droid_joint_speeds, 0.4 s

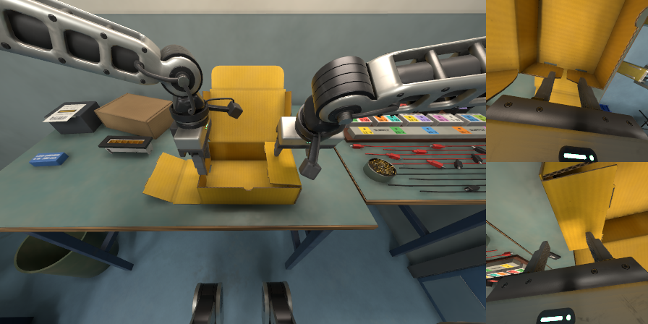R joints 111 42 -106 128 -105 78 -90, 413 -131 98, 43 -2 -90, 2 100 -1, 70. L joints 124 25 -124 109 -66 65 -22, 398 92 79, 1 0 -100, -100 3 -1, 44. Torso joints 302. Base. Head -1 47. Camera 118 -2 375, 68 -1 -73, -2 -100 0

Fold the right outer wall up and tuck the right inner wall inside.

[-0.20, -0.13, -0.18, 0.19, -0.70, 0.01, 0.48, 0.59, 0.00, 0.00, 0.00, 0.00, 0.00, 0.00, 0.00, 0.59, 0.000, 0.000, 0.000, 0.000, 0.00, 0.00]
